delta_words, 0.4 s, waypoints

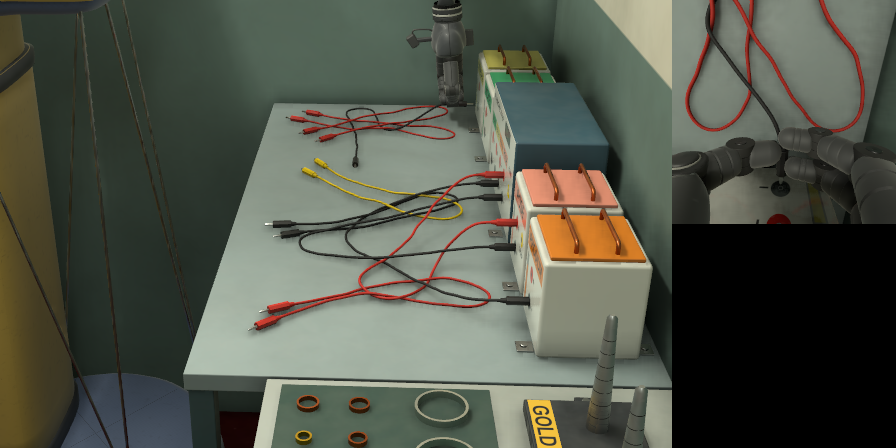R 243 644 1952, 10 99 -1, 7 1 100, 0, tips 0 -14 159, 15 4 160, -15 12 161. Base. Camera 682, 0 43 90, 100 0 0

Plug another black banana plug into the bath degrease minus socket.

R right 10 down 4 ccw 1t500520486i500485490m500481489 B500500500
